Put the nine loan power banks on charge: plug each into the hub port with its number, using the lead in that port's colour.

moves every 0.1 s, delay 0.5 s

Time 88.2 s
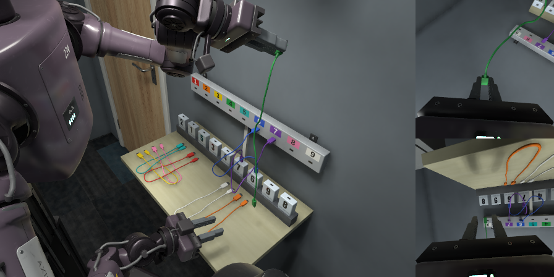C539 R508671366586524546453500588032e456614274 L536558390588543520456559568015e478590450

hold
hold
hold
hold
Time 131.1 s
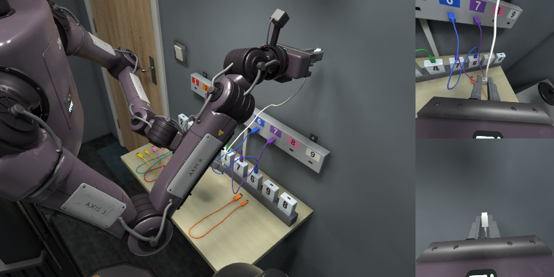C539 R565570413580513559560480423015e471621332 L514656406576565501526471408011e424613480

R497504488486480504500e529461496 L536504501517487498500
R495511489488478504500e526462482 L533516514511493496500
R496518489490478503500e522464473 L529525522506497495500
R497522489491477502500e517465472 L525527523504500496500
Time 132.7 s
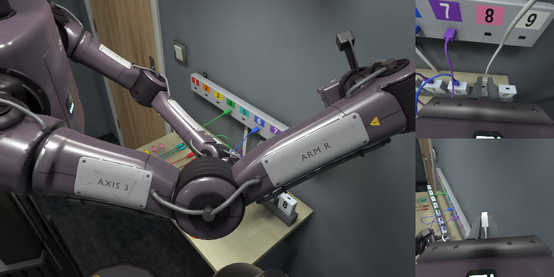C539 R572582397514547587587453511015e499580317 L552667407562560551563500422011e455608440

R496499504 L498499503
hold
hold
hold
L498503501
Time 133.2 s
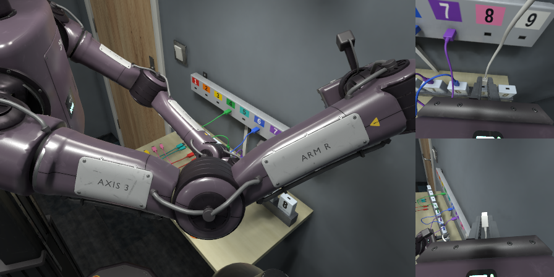C539 R572582398514547587588453511015e499580317 L552667407562560551563500422011e455608440

L497508502501500499500
L497507502
L499503501
L499501500
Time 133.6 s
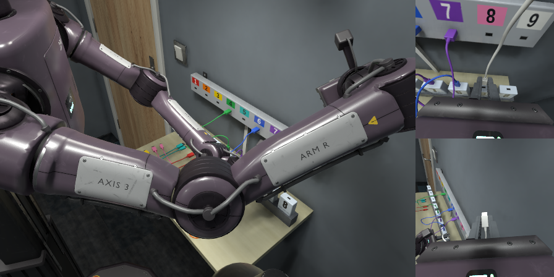C539 R572582398514547587588453511015e499580317 L552667407562560551563500422011e455608441

hold
hold
hold
L498500501499500501500
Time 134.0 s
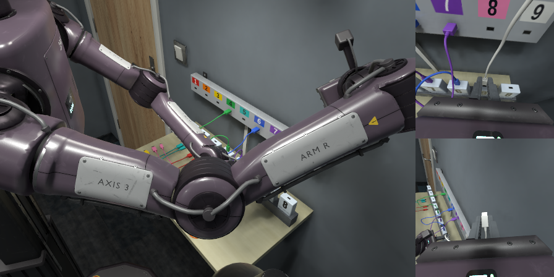C539 R572582398514547587588453511015e499580317 L552670408563559551563500422011e455609439

L498501500
L498502500
L498503500
L498504500
L498506500
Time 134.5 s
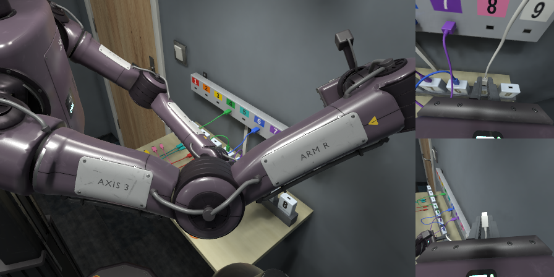C539 R572582398514547587588453511015e499580317 L552671407562559551563500422011e455609439

L499508500
L499509500
L498507500
hold
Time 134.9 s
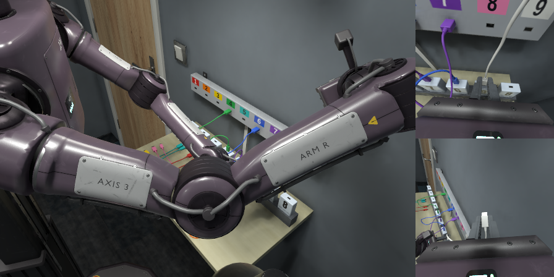C539 R572582398514547587587453511015e499580317 L552671407562559551563500423011e455609438

hold
hold
L499509500
L499511500
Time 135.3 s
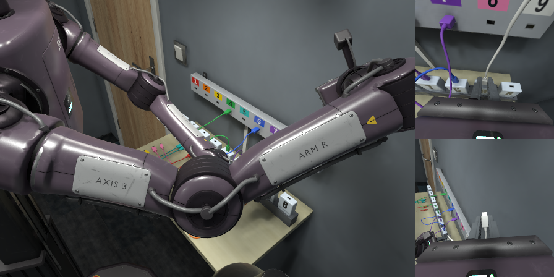C539 R572582398514547587587453511015e499580317 L552672407562559552564500423011e455609437

L499513500
L499514500
L499511501
L499507501
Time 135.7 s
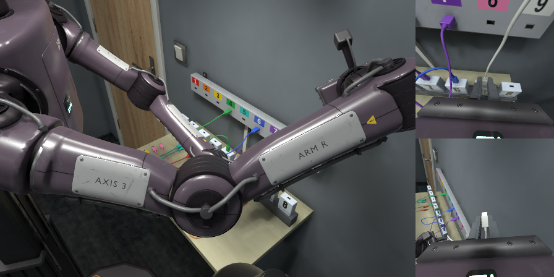C539 R572582398514547587587453511015e499580317 L552672407563558552564500423011e455609436

L499505501
L499503500
L498503500
hold
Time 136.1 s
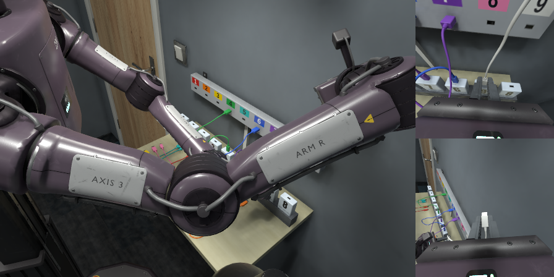C539 R571582398514547587587453511015e499579317 L551673407563558552564500423011e455609436

hold
hold
L499503500499500501513
hold
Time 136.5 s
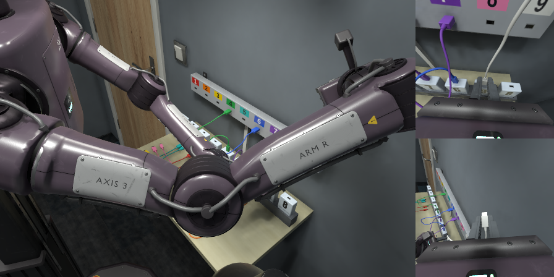C539 R572582398514547587588453511015e499580317 L552672407562559552564500423011e455609437

hold
hold
L499500501499501500500
hold
L496497501
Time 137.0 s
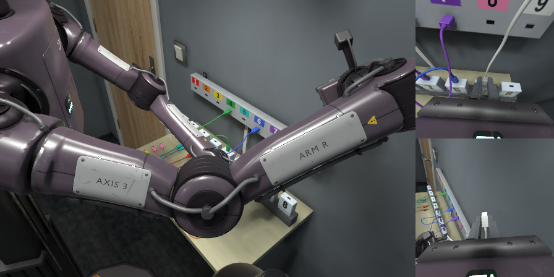C539 R572582398514547587587453511015e499580317 L552672407562559552564500423011e455609437

L492492498
L488486493
L483477488499500501500
L478468484498500502500
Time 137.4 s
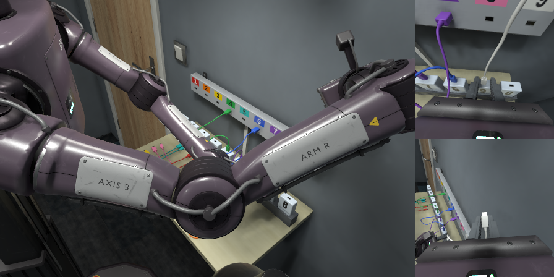C539 R573583398514547587588453511015e499580317 L552674407562560550563500422024e455609437

L473461483497499503500
R497499501499500500500 L468461485496499504500
R495503500497502504500 L458473497496498503500
R494508500494505510500e503487499 L449490512495497502512
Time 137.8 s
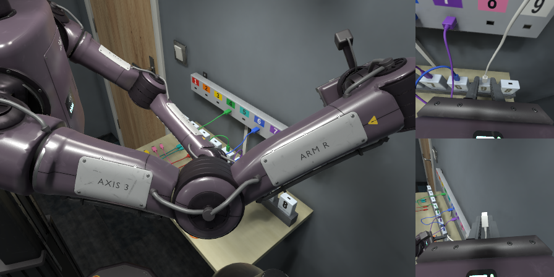C539 R572582398514547587587453511015e499580317 L549670405562560550563500422024e454609440

R492513501490509516500e504479496 L447506524495497501500
R491517500487512521500e504472498 L449516532496496499500
R489522499484516524500e505467502 L449521534496496499500
R488525496482520525500e505463506 L450521534496497499500
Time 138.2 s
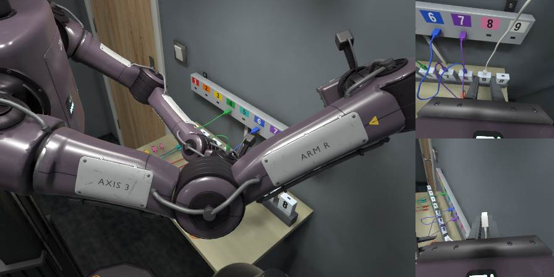C539 R572583398514548587588454511015e499579317 L536654397559566547563499422024e452610448

R488526495481523525500e504463513 L451519535497497500500
R488528495481526522500e502467518 L451516537497498502500
R490533496482529516500e501481513 L452512540497499505500
R491540497485531509500e500495504 L453507542497500507500
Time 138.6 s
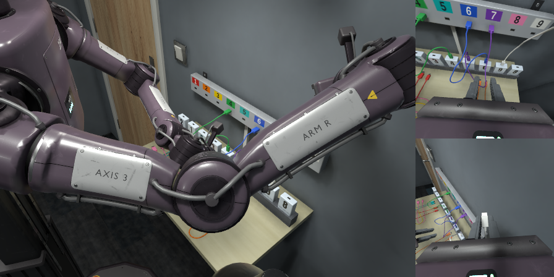C539 R569589398511564576598480502015e501569315 L514657408557569545567494426030e442611467

R495550500492531499500e500519490 L454504543498501508500
R498555502498528491500e497533480 L457500542498502509500
R500555502502522489500e495539483 L462498537498502509500
R501554501503515490500 L468499531499502508500
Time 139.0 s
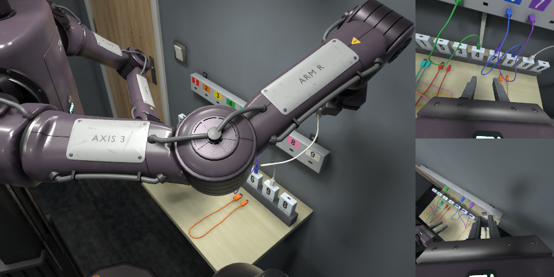C539 R566601396508585551594511467015e501557318 L493664423554572543569491428036e430605485

R502550501503508494500 L477499523499502505500
R502544502502503497500 L484500516500501503500
R505531503 L491500508
R507519505 L497500502500500501500
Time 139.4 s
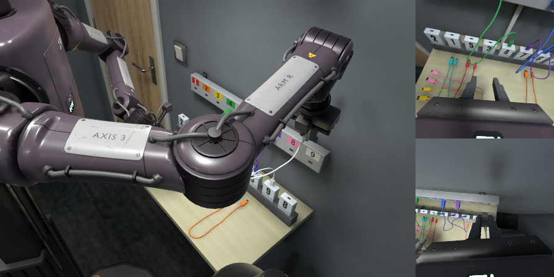C539 R564624397530589534571503430015e500568312 L474666442546581538568496427036e404598498

R505509504
hold
hold
hold
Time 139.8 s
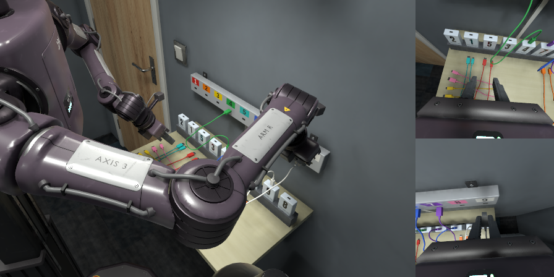C539 R565643398540585533563500423015e498578311 L465665451541584536566500425036e391596499

hold
hold
hold
hold
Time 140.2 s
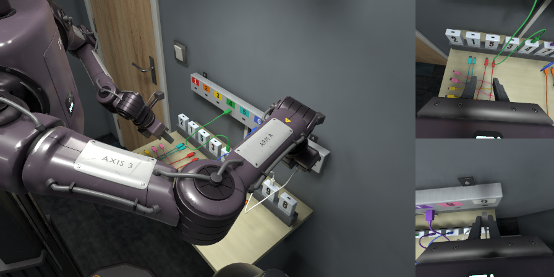C539 R568648399540585533563500423015e498580313 L465665452540584536566500425036e389596499

R499499499 L498500497
R500499498 L498500496
L498500496
hold
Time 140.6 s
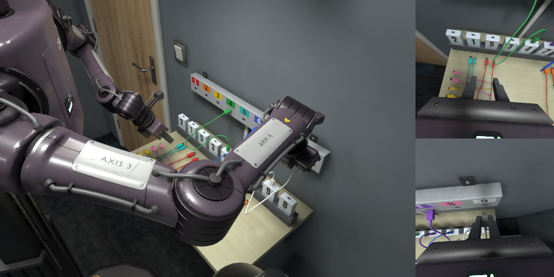C539 R568648399540585533563500423015e498580313 L465665452540584536566500425036e389596499

hold
R499498499
R502497500502500497500
R505496501504501494500
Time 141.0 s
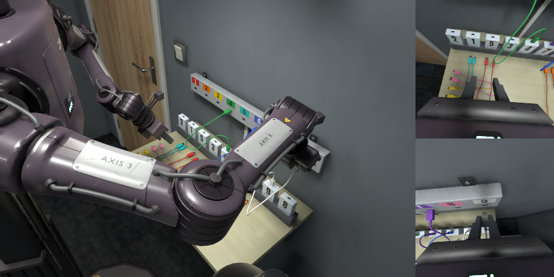C539 R568648399540585533563500423015e498580313 L465666452540584536566500425036e390596499

R504498500503501495500
R502499500
hold
hold
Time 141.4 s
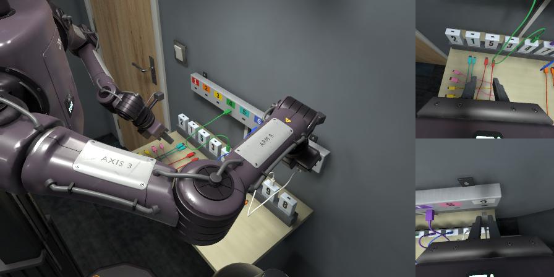C539 R568648399541585534563500423015e498580313 L465666451540584536566500425036e390596499

R499499500
hold
R499499499
R500499500501499500500
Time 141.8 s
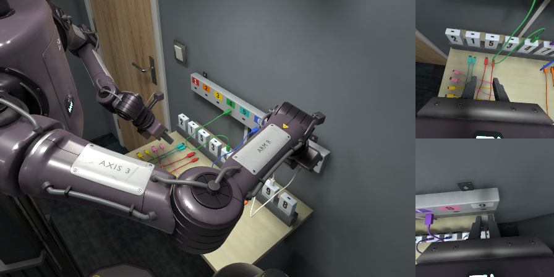C539 R570647400546581536563499422015e498581311 L465666451540584536566500425036e390596499

R501499502
R501500503
R501500502
R502499502
R503499502
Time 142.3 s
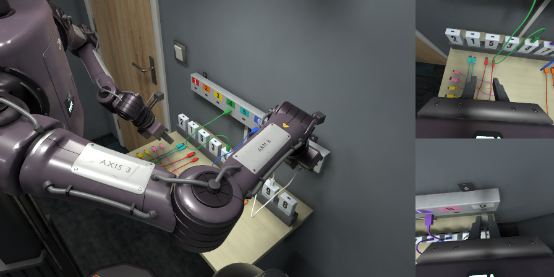C539 R570647400546581536563499422015e498581312 L465666451540584536566500425036e390596499

R504498503
R506498505
hold
hold
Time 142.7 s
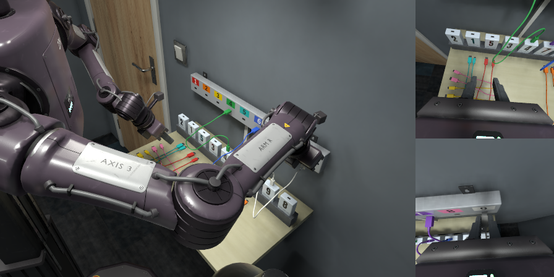C539 R571648401545581537563500423015e498581313 L465666451540584536566500425036e390596499

hold
R507498506
R509498507
R510498508
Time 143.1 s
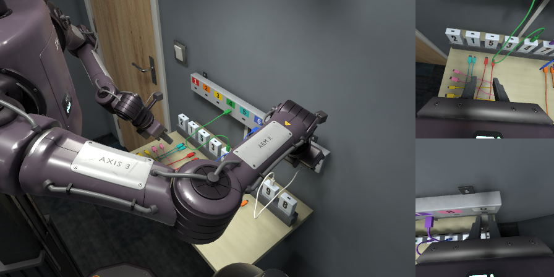C539 R571648401544582536563500423015e498581316 L464665451540584536566500425036e390597499

R511498509502500498500
R509498507
R507498505
R505498504
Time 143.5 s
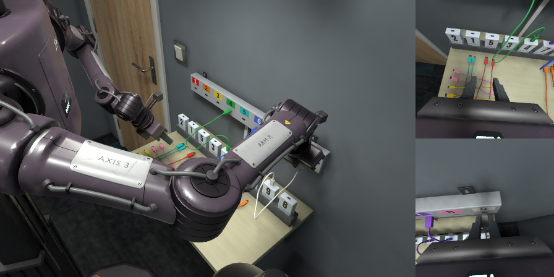C539 R571647401544582536563500423015e499581317 L464665451540584536566500425036e390597499

R503498503 L501500501
R503498503
R503498503
hold
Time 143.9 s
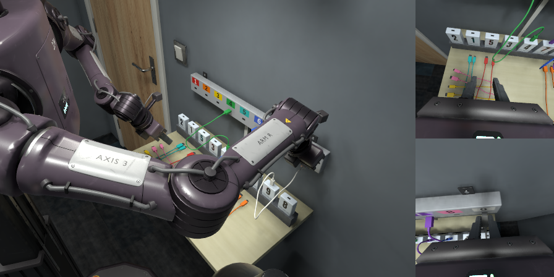C539 R571647401543583536564500423015e499581316 L464665451540584536566500425036e390597499

hold
R503498503504500500500
R504498503506500502500
R505498504506500503500
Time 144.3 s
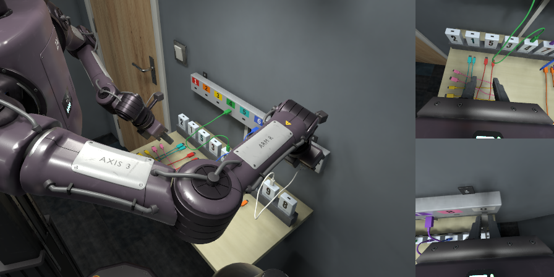C539 R571648401544582536564500423015e498581315 L465666451540584536566500425036e390597499

R506498504505500502500
R506498505500501498500
R506498505494501492500
R506498505491501490500
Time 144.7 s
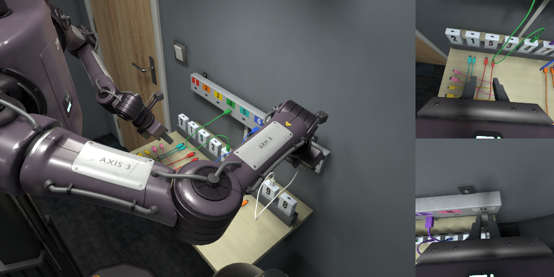C539 R571648401543582539564503423015e498582314 L465665451540584536566500425036e390597499

R506498505492500491500e503494510
R507498507500500497500e502496507
R509497508508500503500
R511498509
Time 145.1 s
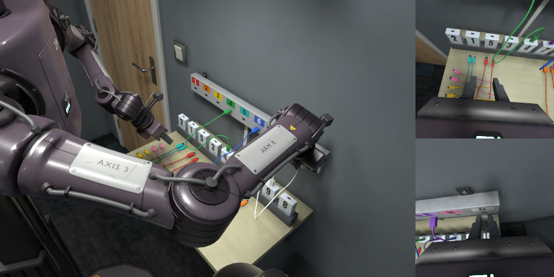C539 R571647401540582541564507423015e498582315 L464665451540584536566500425036e390597499

R512498509504500499500
R510498507 L502501502500500500500
R507498505
R504498504
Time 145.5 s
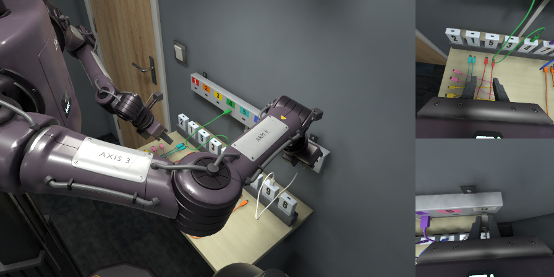C539 R571648401546583533563496423015e499580317 L464665451540584536566500425036e390597498

R503498502
R502498503
hold
hold
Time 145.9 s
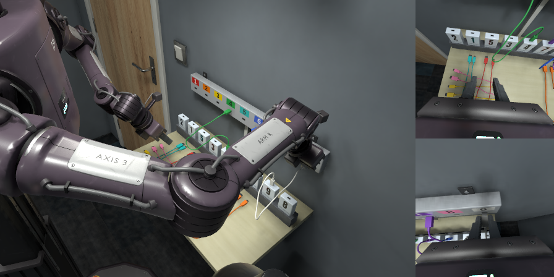C539 R571647401543583536564500423015e499580317 L464665450540584536566500425036e390597499

R499498500501500499500
R496499497
R494498495506500493500
R492497494510500488500
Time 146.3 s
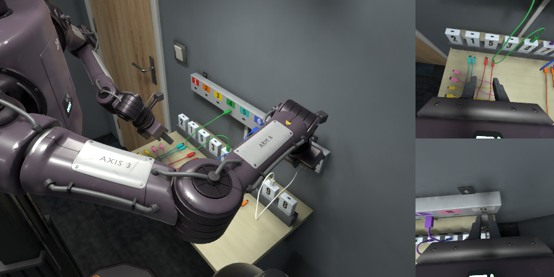C539 R571648401544582536564500423015e499581315 L465666451540584536566500425036e390596499

R493496493508500490500
R496497496
R499499499501500499500
R500501501
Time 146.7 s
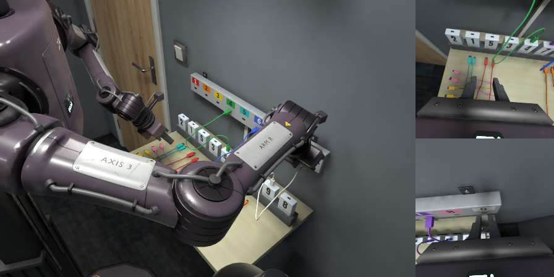C539 R571647401546580538564500423015e497582310 L465666452540584536566500425036e390596499

hold
hold
hold
hold
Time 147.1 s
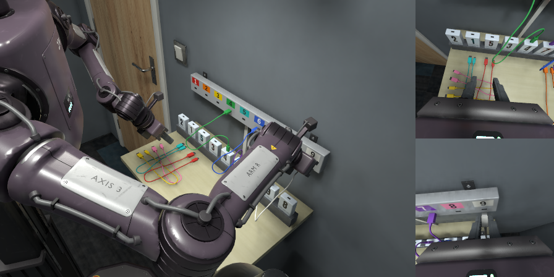C539 R569646399554571545563500423015e494584302 L465665451540584536566500425036e390596499

R500499500496500505500
R502500501493500508500
R503500503495500506500
R501500503
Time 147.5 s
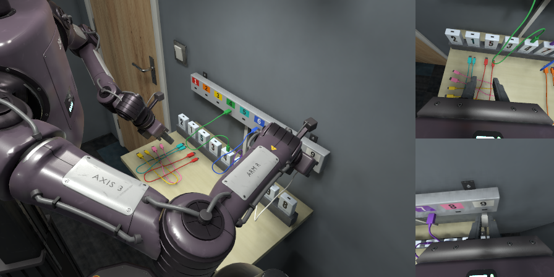C539 R569647400554571545563500423015e494585302 L465666451540584536566500425036e390596499

hold
R499499498
R499499497500500500500
hold
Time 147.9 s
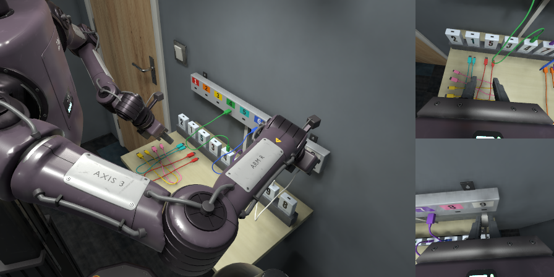C539 R570647400549577540563500423015e497583308 L465665451540584536566500425036e390596499

hold
hold
R500500500
R501500501
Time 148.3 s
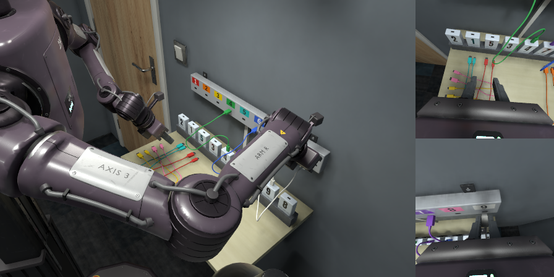C539 R571647401548578540563500423015e497583309 L465666451540584536566500425036e390596499

R501500501
R501499501
R502499502
R503499503
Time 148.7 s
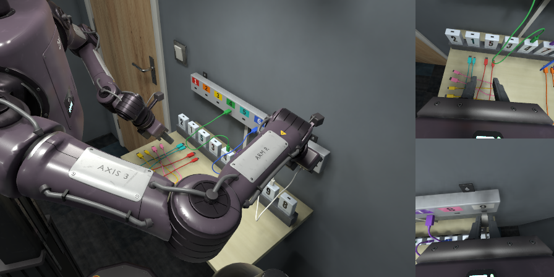C539 R571647401548578540563500423015e497583309 L465666451540584536566500425036e390596499

R505499504 L499500499
R507499505
R507499506
R507499505501501499500
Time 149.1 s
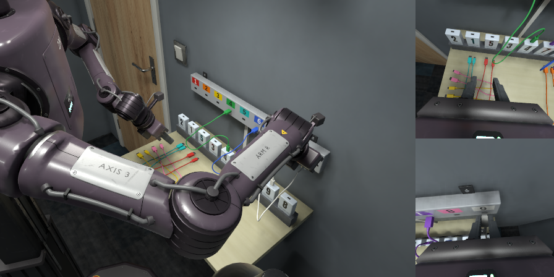C539 R571647401548578539564500423015e497583311 L465666451540584536566500425036e390596499

hold
hold
R501499501501500499500
R496499497500500500500e499497492
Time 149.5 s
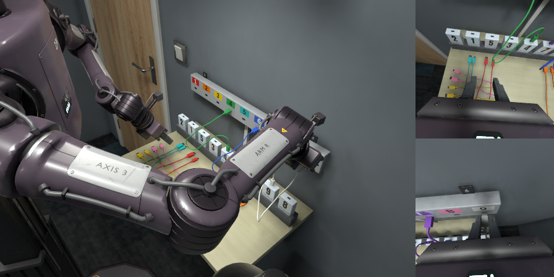C539 R572647401547579539564500423015e498582313 L464665451540584536566500425036e390597499

R492499494500500499500e499498490
R490498493501501498500e498500489
R491497494
hold
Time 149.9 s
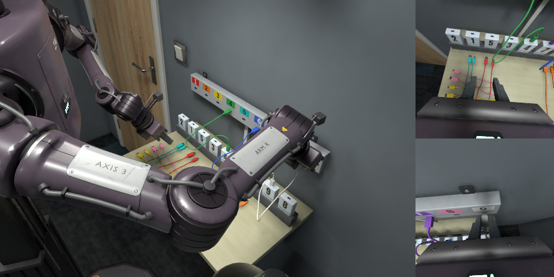C539 R572647401547579539564500423015e498582313 L464665451540584536566500425036e390597499

hold
hold
hold
hold
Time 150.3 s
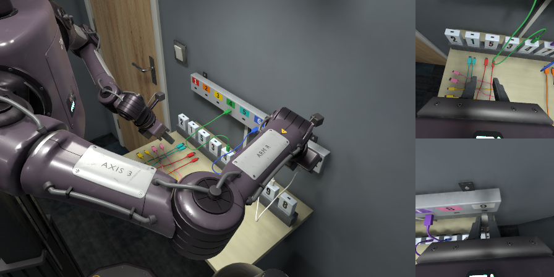C539 R570647400548578539563500422015e497582308 L465666452540584536566500425036e390596499

R499499499
hold
R499498499
R501497501503499497500
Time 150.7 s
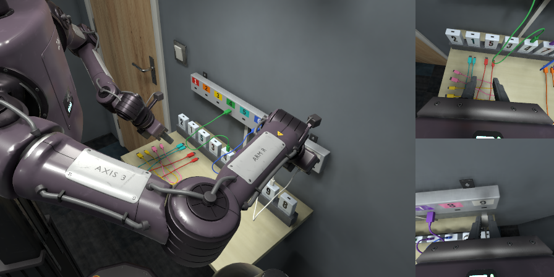C539 R569647399548578539563500422015e497582308 L465666451540584536566500425036e390596499

R503496502505499494500
R503497501504500496500
R502498502
hold
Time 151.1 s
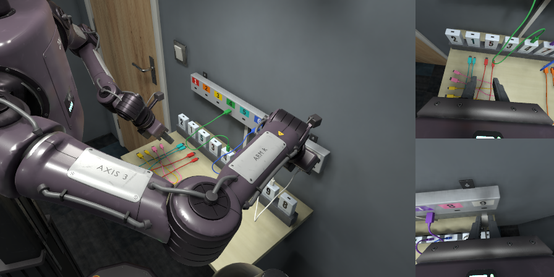C539 R569647399548578539563500422015e497582308 L465666451540584536566500425036e390596499

hold
hold
hold
R500499500500500499500
